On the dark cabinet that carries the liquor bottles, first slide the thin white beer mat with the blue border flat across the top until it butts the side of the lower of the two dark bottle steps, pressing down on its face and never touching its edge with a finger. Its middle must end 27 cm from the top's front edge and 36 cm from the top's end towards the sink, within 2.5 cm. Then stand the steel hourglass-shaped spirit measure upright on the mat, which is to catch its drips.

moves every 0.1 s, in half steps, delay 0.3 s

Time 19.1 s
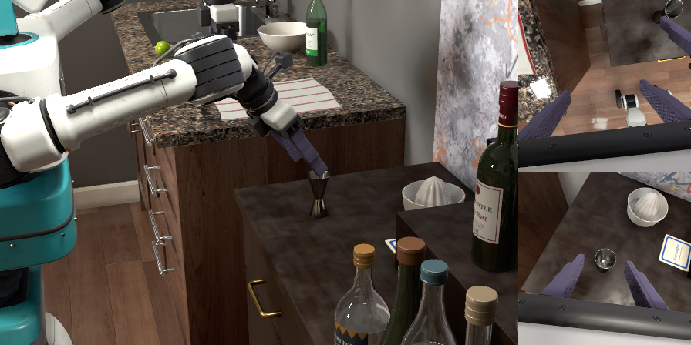C524 R518654611549583527548500413074e478577521 L476625652500600500524500403128e412579684

R512522505
R506510503
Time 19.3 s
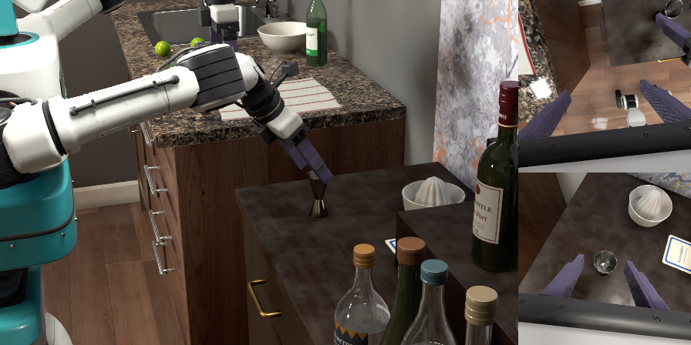C524 R521659612548583527548500413074e478581523 L476625652500600500524500403128e412579684

R502504502
hold
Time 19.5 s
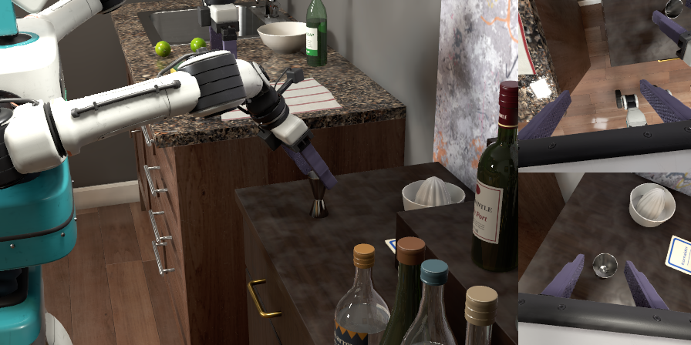C524 R523662613548583527548500412074e478583525 L476625652500600500524500403128e412579684

R500500500
R500500500500500500460
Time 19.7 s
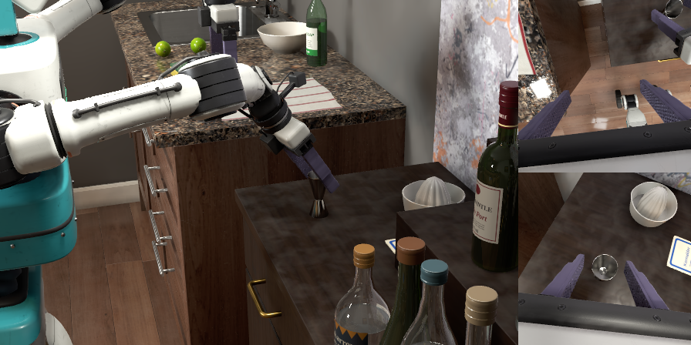C524 R524664614549583527548500412074e478584525 L476625652500600500524500403128e412579684

R500498500500500500460
R500500500500500500460
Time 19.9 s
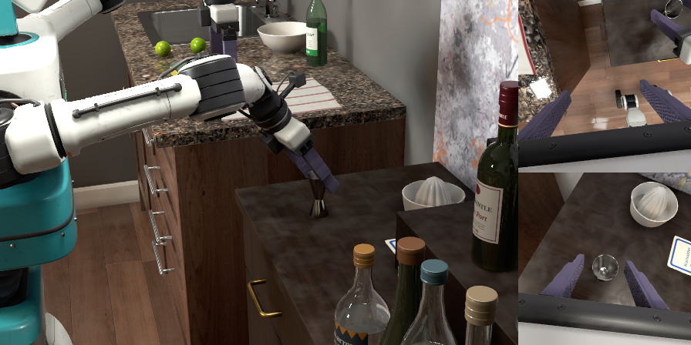C524 R524664614549583527548500413074e478585525 L476625652500600500524500403128e412579684

R500500500
R500500500500500500460
R500500500500500500460
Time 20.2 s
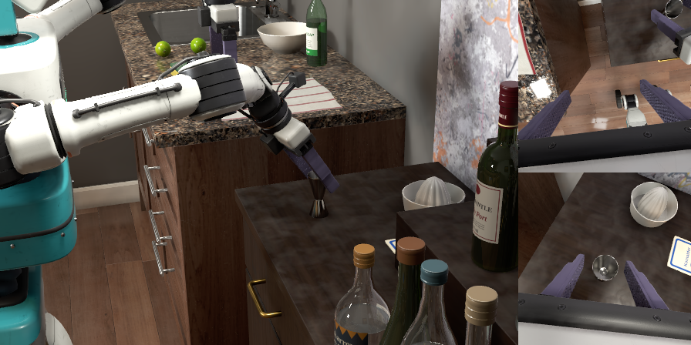C524 R524664614549583527548500413071e478584525 L476625652500600500524500403128e412579684

R502496498500500500490
R509480493500500500490
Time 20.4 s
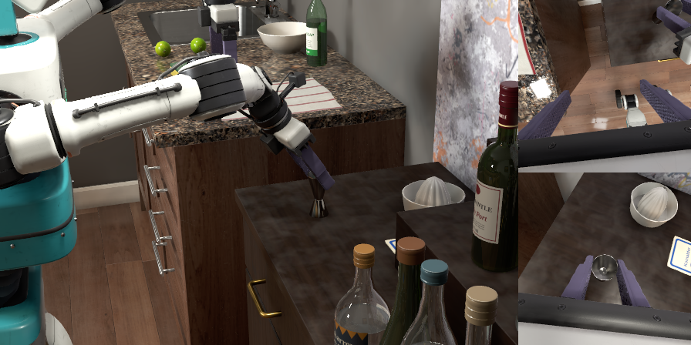C524 R524664614549583527548500413042e478584525 L476625652500600500524500403128e412579684

R518464484500502500490
R535468467500514500500
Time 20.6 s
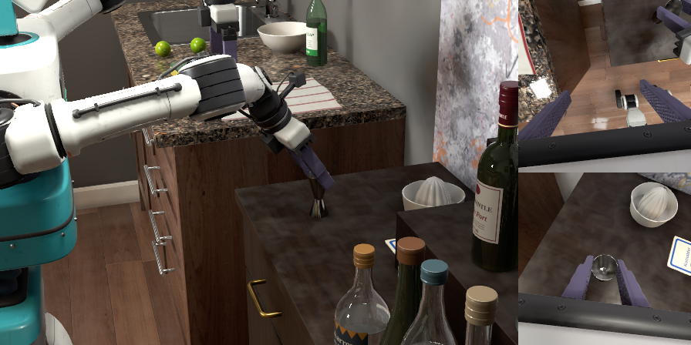C524 R524664614549583527548500413042e478584525 L476625652500600500524500403128e412579684

R555482451500528500500e501488492
R563494443500534500500e500494496
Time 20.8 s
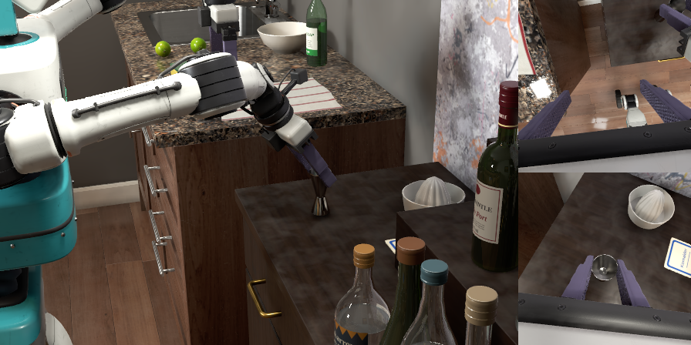C524 R525661613549583527548500412041e478584524 L476625652500600500524500403128e412579684

R561498443500534500500
R561500443500534498500
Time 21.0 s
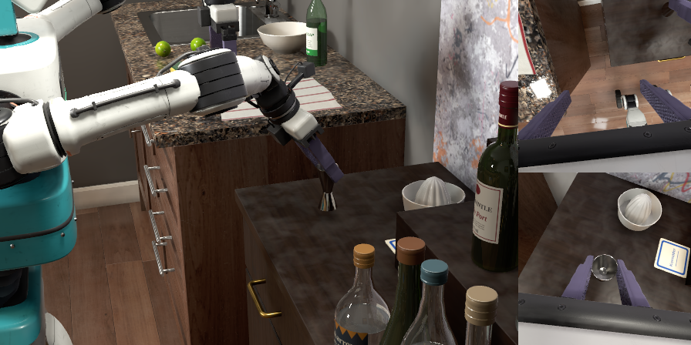C524 R530658608550583523542500409041e479582523 L476625652500600500524500403128e412579684

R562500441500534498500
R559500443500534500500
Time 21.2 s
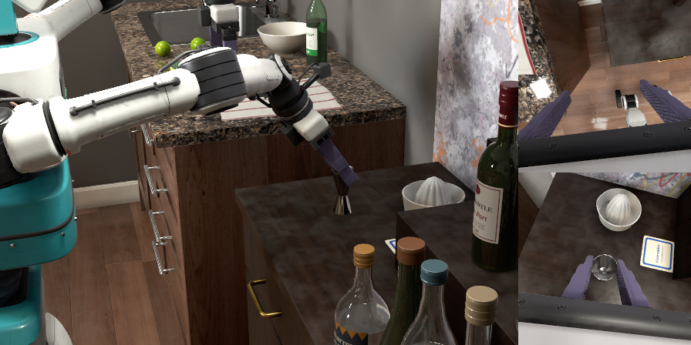C524 R537657602553583517530500405041e479581522 L476625652500600500524500403128e412579684

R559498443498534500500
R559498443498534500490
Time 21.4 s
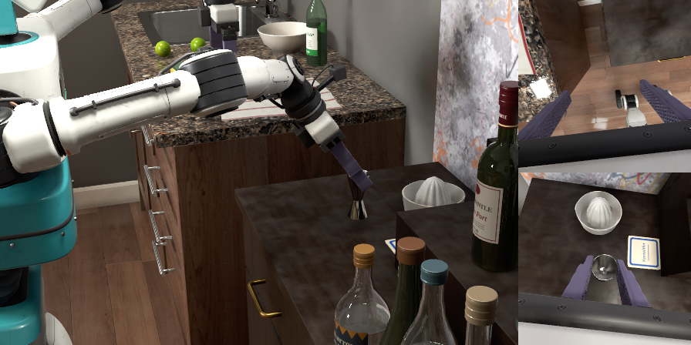C524 R543657596555583510517500401041e479582522 L476625652500600500524500403128e412579684

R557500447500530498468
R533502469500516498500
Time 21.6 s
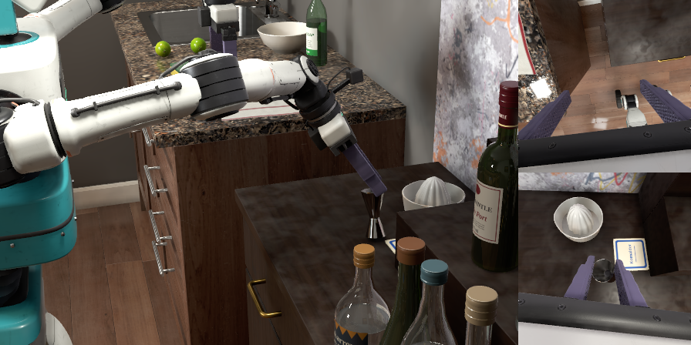C524 R550657589555583502504500400031e479583522 L476625652500600500524500403128e412579684

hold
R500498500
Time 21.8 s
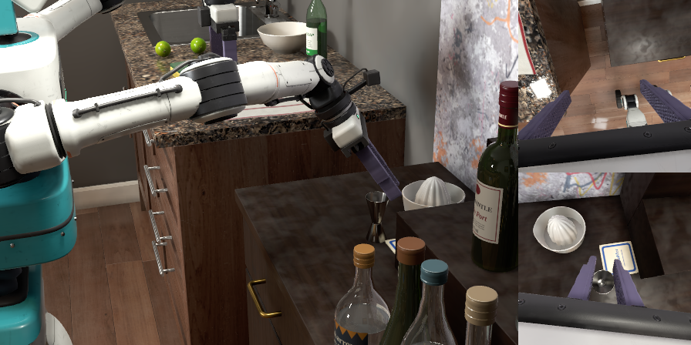C524 R557657583555583495491500400031e479585525 L476625652500600500524500403128e412579684

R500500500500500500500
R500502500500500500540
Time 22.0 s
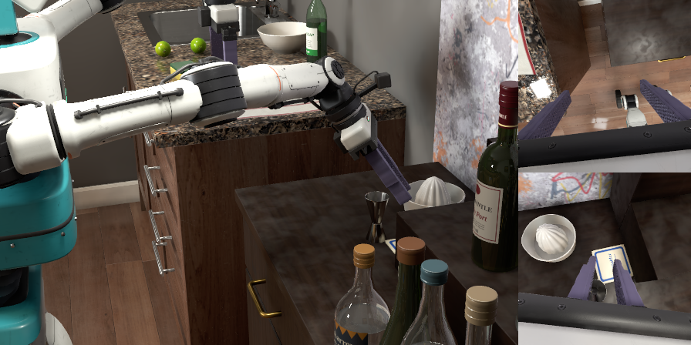C524 R559657581555583493487500401024e478587526 L476625652500600500524500403128e412579684

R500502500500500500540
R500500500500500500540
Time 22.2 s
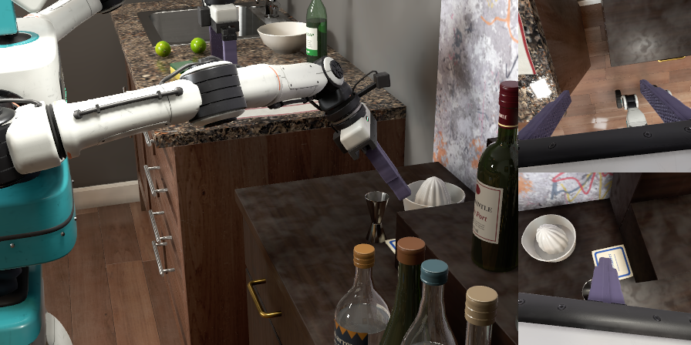C524 R559657581556583493487500401000e478587526 L476625652500600500524500403128e412579684

R500500500500500500540
R500500500500500500540
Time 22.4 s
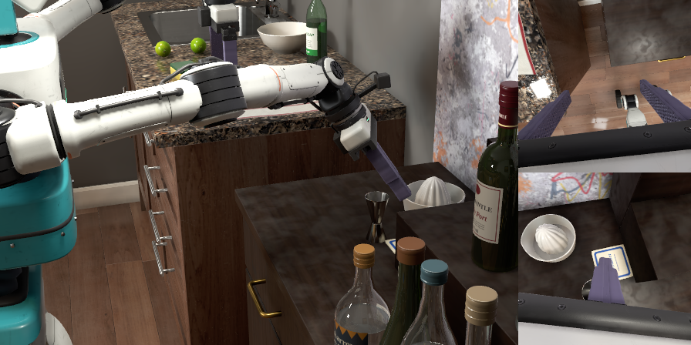C524 R559658581555583492487500401000e478587526 L476625652500600500524500403128e412579684

R500500500500500500531
hold
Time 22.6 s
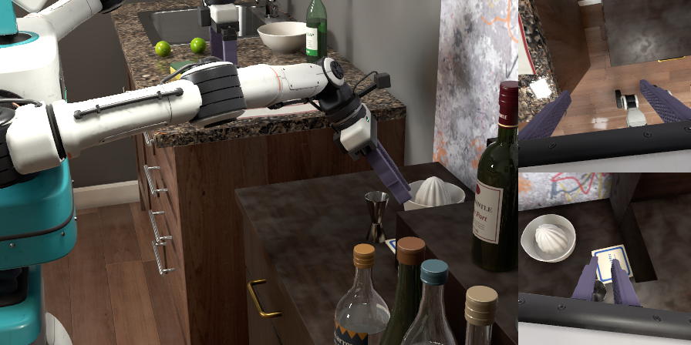C524 R559658580555583492487500401036e478587526 L476625652500600500524500403128e412579684

hold
hold
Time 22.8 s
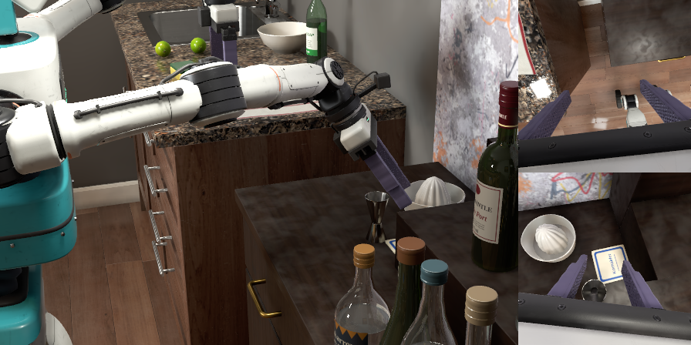C524 R559658580555583492487500401073e478587526 L476625652500600500524500403128e412579684

R489506509
R478512520
R468520521
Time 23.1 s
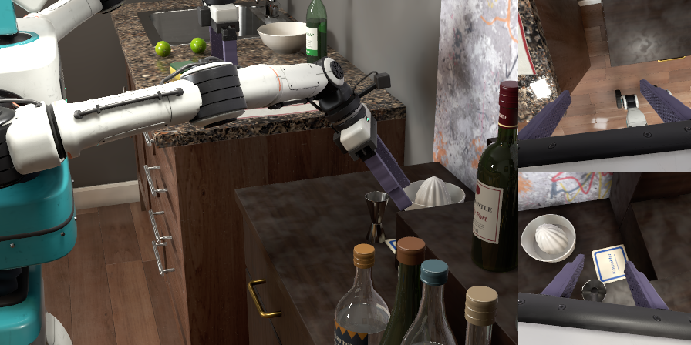C524 R559658580555583492487500401075e478587526 L476625652500600500524500403128e412579684

R465522515500502500500
R469520505
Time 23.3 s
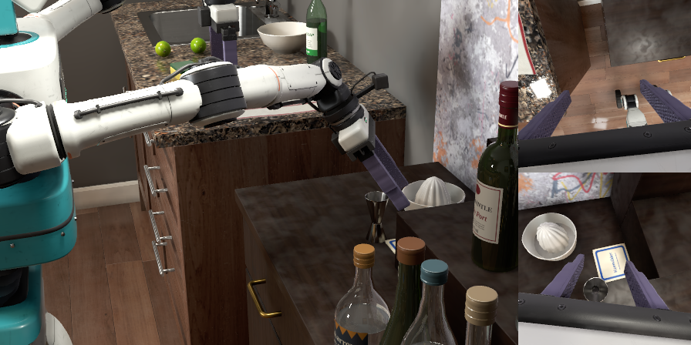C524 R558658582555583493487500401075e478587526 L476625652500600500524500403128e412579684

R478516504
R486510503
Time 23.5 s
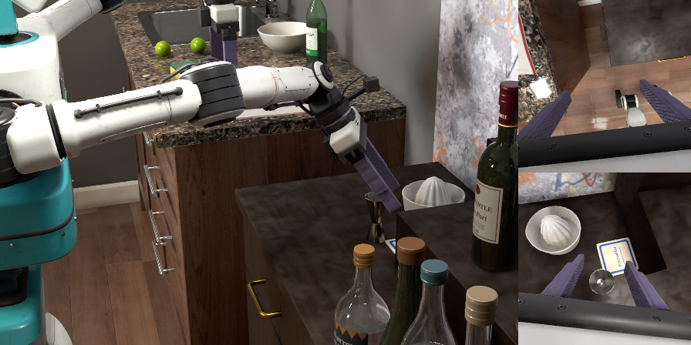C524 R554661584555583492487500401075e478588527 L476625652500600500524500403128e412579684

R494504501
hold
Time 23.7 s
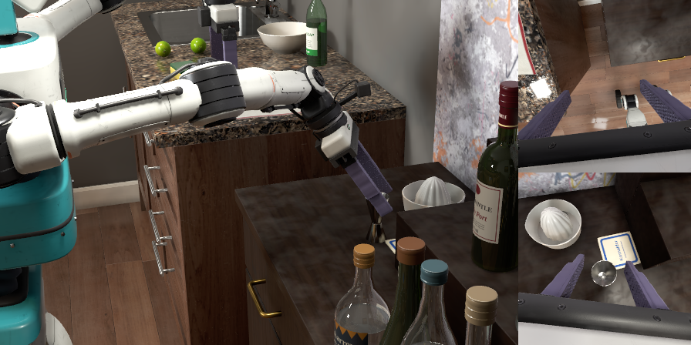C524 R552662585556583492486500401075e478587527 L476625652500600500524500403128e412579684

hold
R500500500500500500460
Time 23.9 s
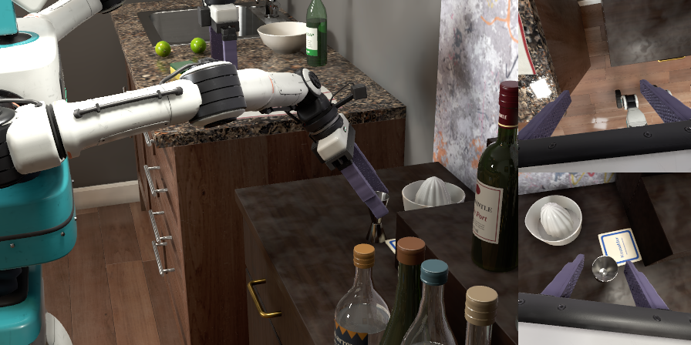C524 R550664585555583492486500401075e478587526 L476625652500600500524500403128e412579684

R500500500500500500460
R500500500500500500460
R500500500500500500460
R500500500500500500460
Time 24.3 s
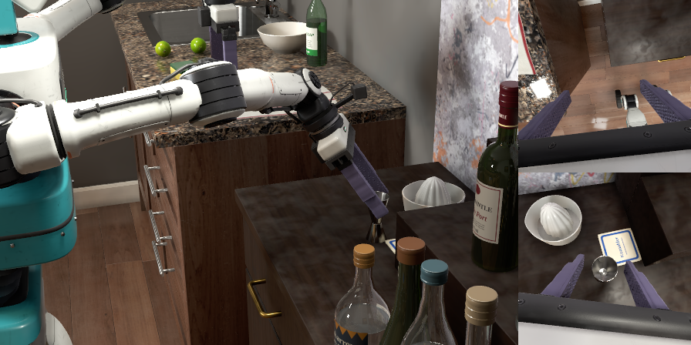C524 R550664585555583492486500401075e478587526 L476625652500600500524500403128e412579684

R500500500500500500490
R500500500500500500490
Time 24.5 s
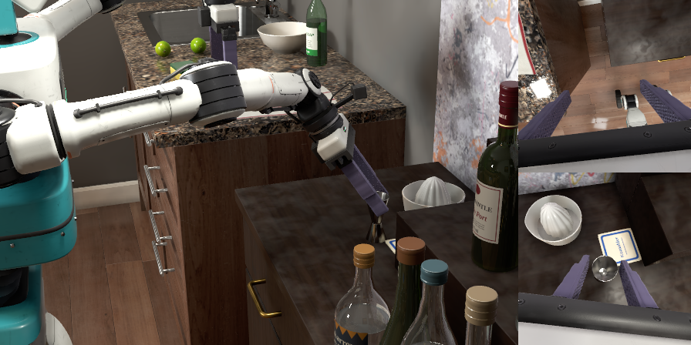C524 R550664585555583492486500401045e478587526 L476625652500600500524500403128e412579684

R502488500500500500490
R504474498
R519472488
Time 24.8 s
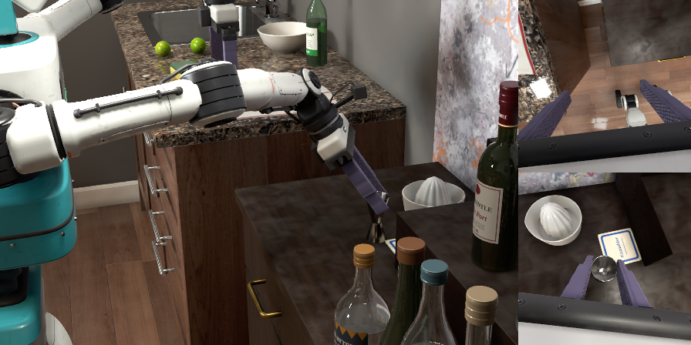C524 R550664585555583492486500401043e478587526 L476625652500600500524500403128e412579684

R536480477
R547490470
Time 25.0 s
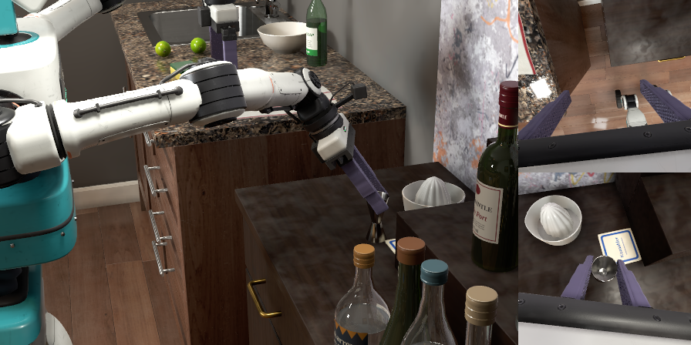C524 R550663585556583492486500401042e478587526 L476625652500600500524500403128e412579684

R551498468
R549506470
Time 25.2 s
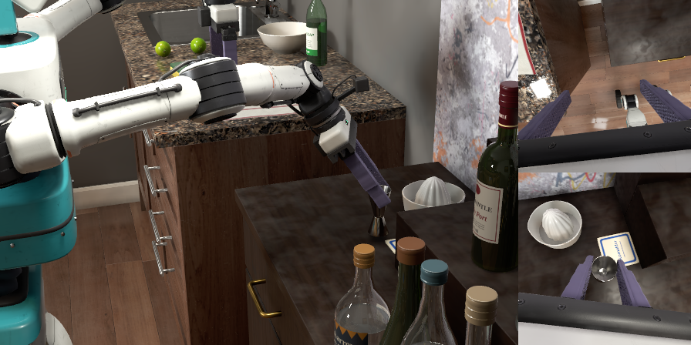C524 R552659584556583492486500401042e478586526 L476625652500600500524500403128e412579684

R543512474
R530514483
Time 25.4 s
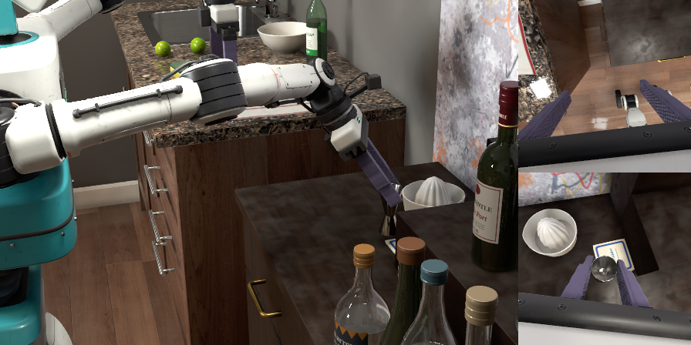C524 R555658581555583492486500401042e479586525 L476625652500600500524500403128e412579684

R515516491
R506514499
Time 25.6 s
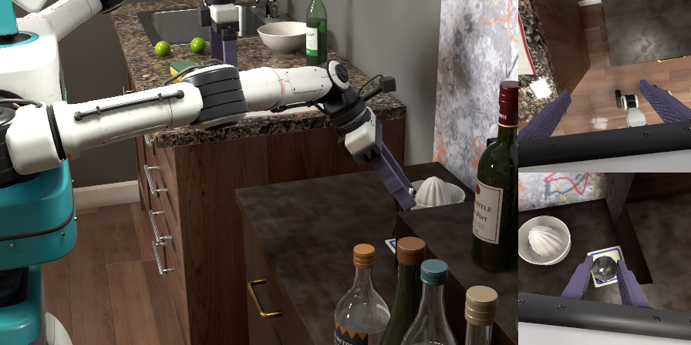C524 R562659577555583492486500401042e479589525 L476625652500600500524500403128e412579684

R502514500
hold
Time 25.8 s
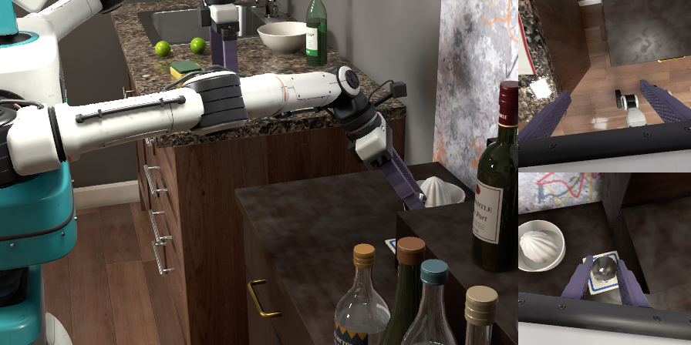C524 R565660575555583492486500401042e479591525 L476625652500600500524500403128e412579684

R500502500
hold
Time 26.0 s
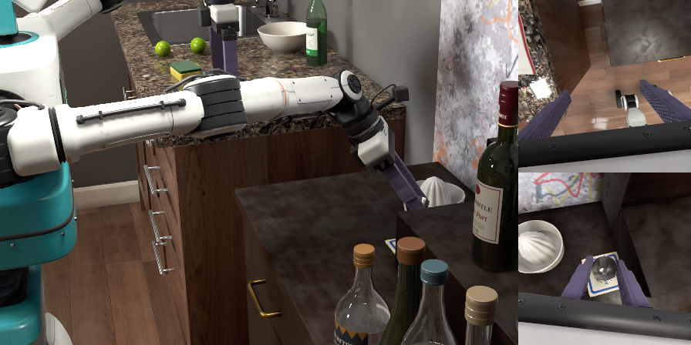C524 R566662575555583492486500401042e479592526 L476625652500600500524500403128e412579684

hold
R500502500500500500512
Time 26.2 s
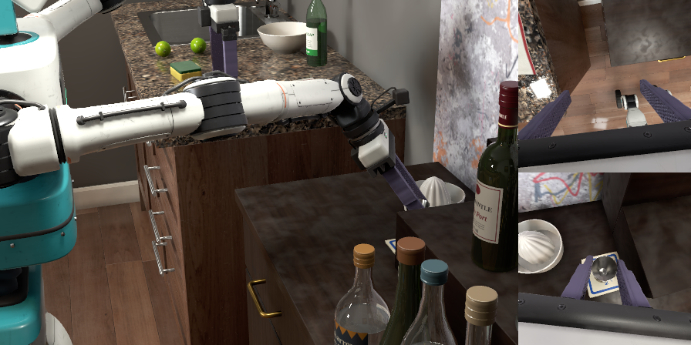C524 R567663575555583492486500401042e479593526 L476625652500600500524500403128e412579684

hold
hold
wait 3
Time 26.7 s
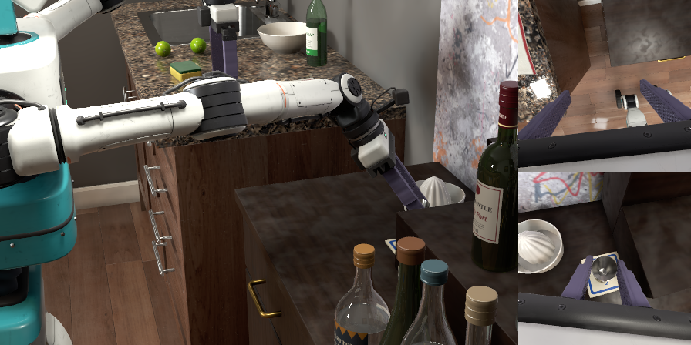C524 R567663575556583492486500401042e479593526 L476625652500600500524500403128e412579684

R492488501
R476464504
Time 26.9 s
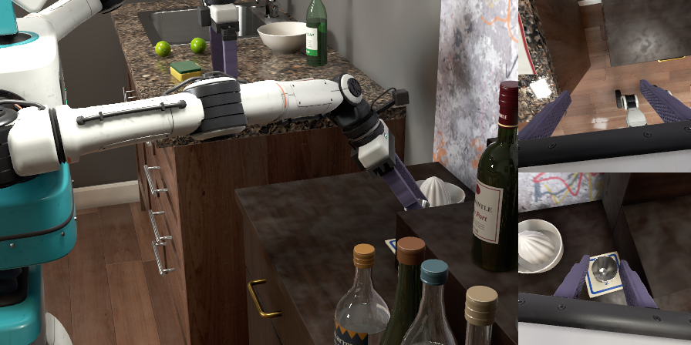C524 R567663575555583492486500401054e479593526 L476625652500600500524500403128e412579684

R457442506500498500500
R439436513500490500500
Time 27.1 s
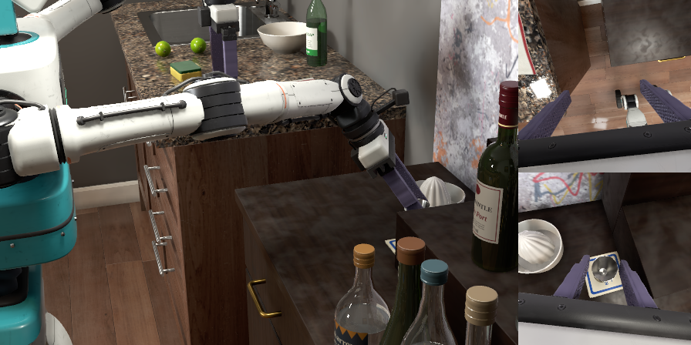C524 R567663575555583492486500401054e479593526 L476625652500600500524500403128e412579684

R426440519500480502500
R419446525500472502500
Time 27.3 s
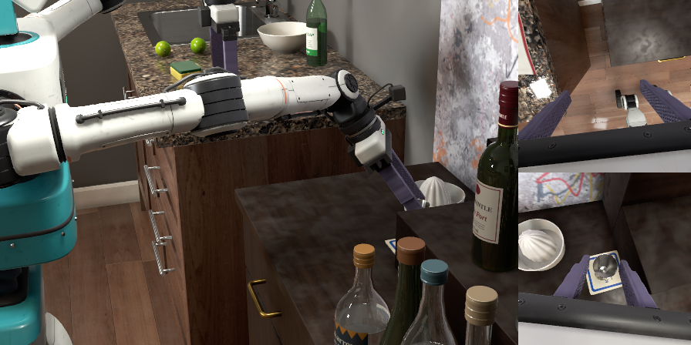C524 R564660575556583492486500401054e479589524 L476625652500600500524500403128e412579684

R417452525500468502500
R424458523500470502500
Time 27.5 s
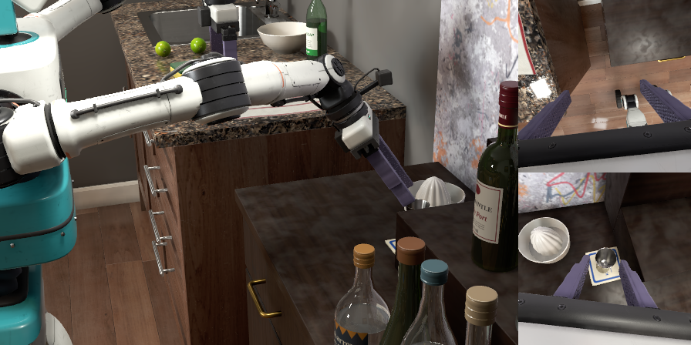C524 R558653576556582494489500401054e480582518 L476625652500600500524500403128e412579684

R442468519500476502500
R471484511500486502500
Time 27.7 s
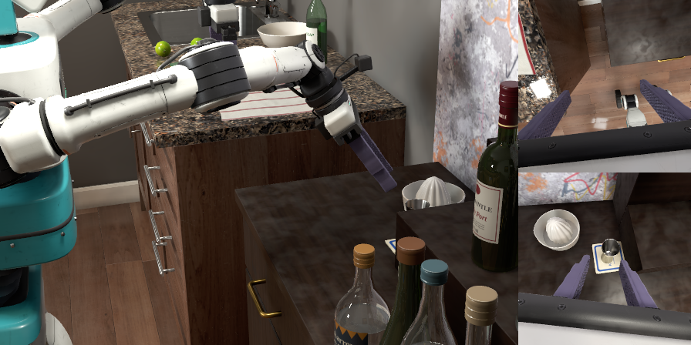C524 R549647579557582500500500400054e480576512 L476625652500600500524500403128e412579684

R492496503
hold
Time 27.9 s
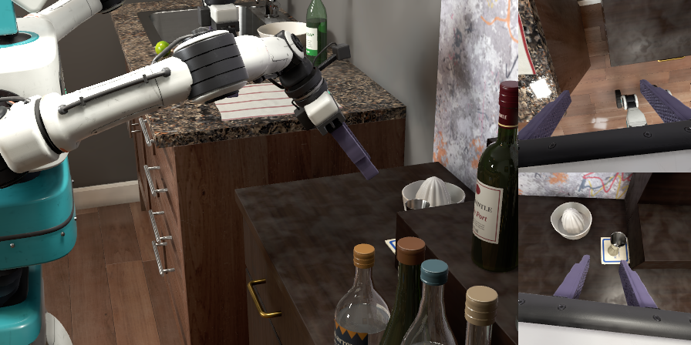C524 R542643581556582505509500400054e479571507 L476625652500600500524500403128e412579684

hold
hold
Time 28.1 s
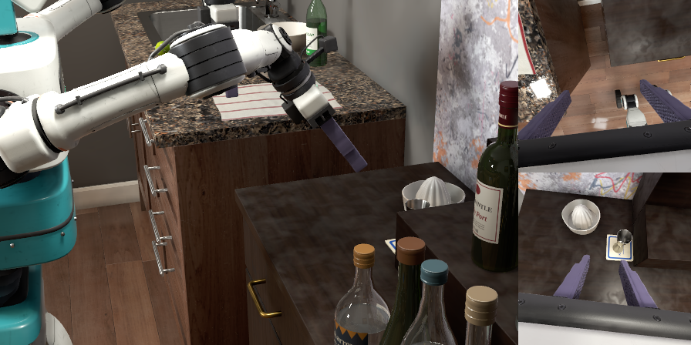C524 R537640583556583510517500402054e479569505 L476625652500600500524500403128e412579684

hold
hold
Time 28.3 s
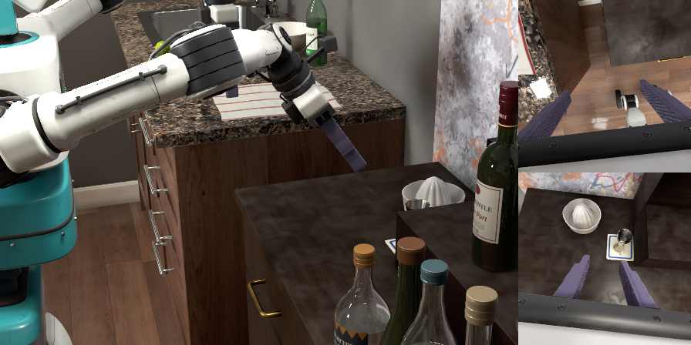C524 R537640583555583510518500402054e479569505 L476625652500600500524500403128e412579684

hold
hold
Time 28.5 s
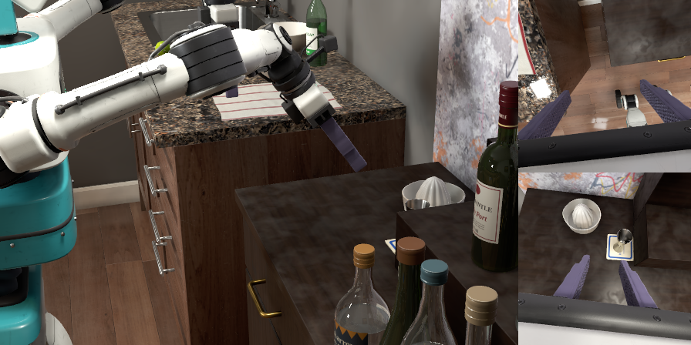C524 R537640583555583510518500402054e479569505 L476625652500600500524500403128e412579684

hold
hold
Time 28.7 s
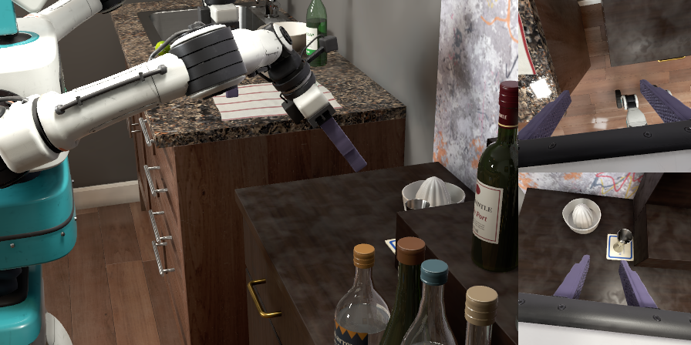C524 R537640583555583510518500402054e479569505 L476625652500600500524500403128e412579684

hold
hold
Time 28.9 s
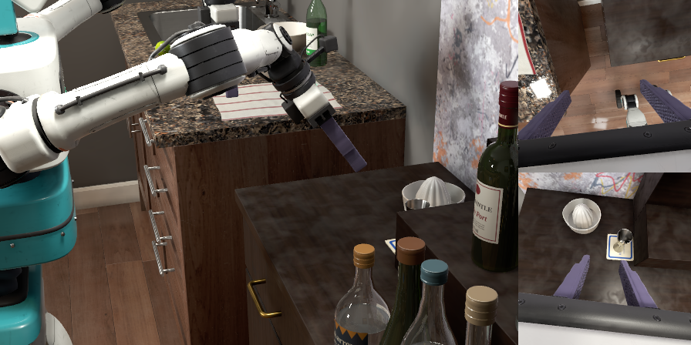C524 R537640583555583510518500402054e479569505 L476625652500600500524500403128e412579684

done
